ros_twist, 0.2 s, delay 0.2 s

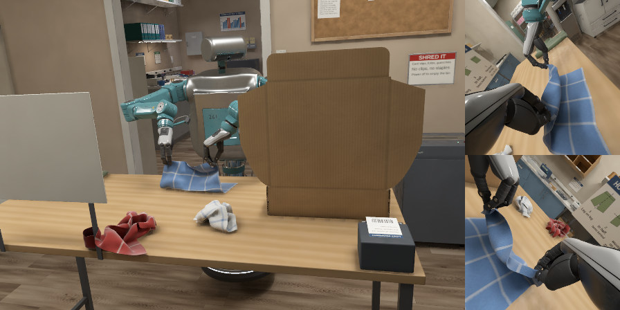R 594 -96 107, 0 0 -100, 99 17 0, 0, tips 16 47 121, 23 55 125, 5 54 124. L 606 102 108, 0 -1 -100, -41 91 -1, 0, tips 15 -50 120, 22 -53 125, 5 -50 122. Base. Camera 1977 568 536, -93 -27 -27, -26 96 -7

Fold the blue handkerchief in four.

right_twist: {linear: {x: -0.017, y: 0.009, z: -0.019}, angular: {x: -0.02, y: -0.26, z: -0.09}}
right_gripper: {position: 0.000}
right_thumb: {thumb_x: 0.000, thumb_y: 0.000, thumb_z: 0.000}
right_index: {index_x: 0.000, index_y: 0.000, index_z: 0.000}
right_middle: {middle_x: 0.000, middle_y: 0.000, middle_z: 0.000}
left_twist: {linear: {x: -0.007, y: 0.022, z: -0.019}, angular: {x: -0.06, y: -0.27, z: 0.04}}
left_gripper: {position: 0.000}
left_thumb: {thumb_x: 0.000, thumb_y: 0.000, thumb_z: 0.000}
left_index: {index_x: 0.000, index_y: 0.000, index_z: 0.000}
left_middle: {middle_x: 0.000, middle_y: 0.000, middle_z: 0.000}
cmd_vel: {linear: {x: 0.000, y: 0.000}, angular: {z: 0.00}}
